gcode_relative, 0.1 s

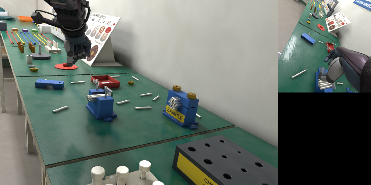R 373 31 138, -1 0 -100, 11 99 0, 9, tips 14 24 91, 15 55 91, 6 37 62, -8 34 55, -18 33 50. Base. Camera 482 -668 312, 13 94 -32, 99 -9 11

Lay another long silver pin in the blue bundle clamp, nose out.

G91 G1 X-2.3 Y1.0 Z-9.6 A0.1 B0.2 C8.7 S9.0
